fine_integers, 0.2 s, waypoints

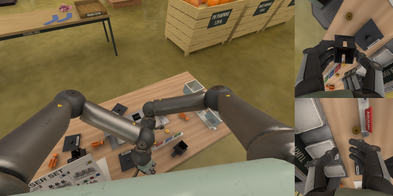R 405 -45 77, 8 0 -100, -99 -15 -8, 27, tips 0 -24 145, 23 22 146, 0 21 146, -23 21 146. L 236 0 125, 0 0 -100, 61 79 0, 47, tips 0 34 145, 23 -31 147, 0 -31 147, -23 -31 147. Base. Camera 129 -9 864, 59 -7 -80, -12 -99 0
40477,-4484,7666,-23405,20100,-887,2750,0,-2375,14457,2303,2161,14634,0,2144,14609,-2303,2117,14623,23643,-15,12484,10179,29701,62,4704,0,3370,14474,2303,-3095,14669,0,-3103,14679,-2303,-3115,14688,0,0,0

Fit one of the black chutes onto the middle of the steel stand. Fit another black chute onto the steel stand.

38010,-8751,9792,-20604,23213,-760,4882,0,-3575,14457,2303,3361,14634,0,3444,14609,-2303,3417,14623,23653,-54,12520,10180,29707,80,3261,0,2007,14200,2303,-2323,14544,0,-2320,14577,-2303,-2332,14584,-5,-3,1
